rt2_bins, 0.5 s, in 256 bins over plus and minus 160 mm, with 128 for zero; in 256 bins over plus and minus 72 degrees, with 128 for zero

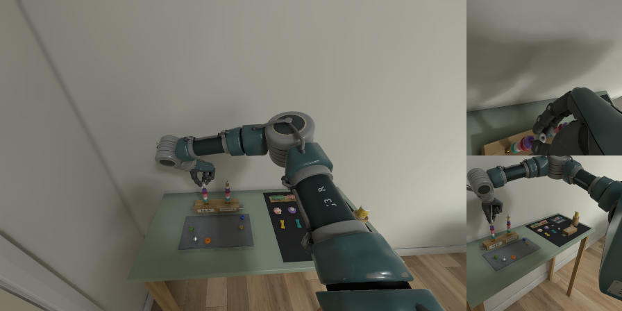R 619 -103 153, 0 -1 -100, 44 -90 0, 7, tips 15 33 124, 24 54 125, 7 57 125, -10 42 60, -21 41 54. Base. Camera 137 -36 572, 79 -32 -53, -38 -93 0

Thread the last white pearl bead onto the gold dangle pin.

0 128 129 115 128 128 128 255 128 128 128 128 128 128 128 128 128 128 128 128 128 128 128 128 128 128
